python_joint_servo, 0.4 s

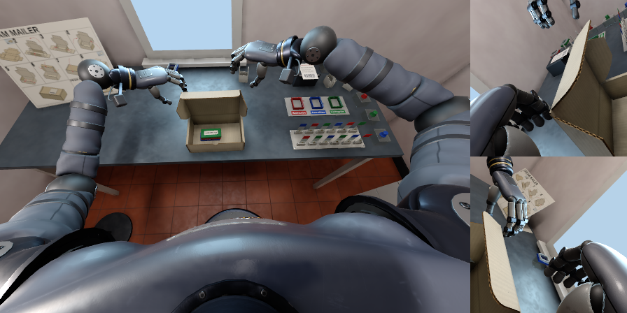R joints 64 52 -64 111 76 -40 -1, 557 -87 1034, 25 31 -92, 52 75 40, 57, tips 15 11 124, 21 83 125, 4 83 125, -13 84 122, -27 86 109. L joints 35 31 -19 89 83 -73 -48, 585 153 954, 15 -34 -93, -36 86 -37, 56, tips 15 -12 125, 21 -83 125, 4 -83 125, -13 -84 121, -28 -85 109. Torso joints 708. Base. Camera 111 -7 1397, 42 -5 -90, -12 -99 0
right.servo_j([1.126, 0.899, -1.124, 1.930, 1.331, -0.691, -0.010])
right.gripper.move(0.057)
right.move_thumb(0.015, 0.011, 0.124)
right.move_index(0.021, 0.083, 0.125)
right.move_middle(0.004, 0.083, 0.125)
right.move_ring(-0.013, 0.084, 0.122)
right.move_little(-0.027, 0.086, 0.109)
left.servo_j([0.618, 0.535, -0.326, 1.554, 1.446, -1.273, -0.831])
left.gripper.move(0.056)
left.move_thumb(0.015, -0.012, 0.125)
left.move_index(0.021, -0.083, 0.125)
left.move_middle(0.004, -0.083, 0.125)
left.move_ring(-0.013, -0.084, 0.121)
left.move_little(-0.028, -0.085, 0.109)
torso.move(0.708)
base.move(0.000, 0.000, 0.000)

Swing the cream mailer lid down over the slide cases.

right.servo_j([1.045, 0.826, -1.186, 1.744, 1.544, -0.620, -0.373])
right.move_little(-0.028, 0.086, 0.109)
left.servo_j([0.619, 0.505, -0.354, 1.579, 1.407, -1.249, -0.790])
left.gripper.move(0.057)
left.move_thumb(0.015, -0.011, 0.125)
torso.move(0.707)
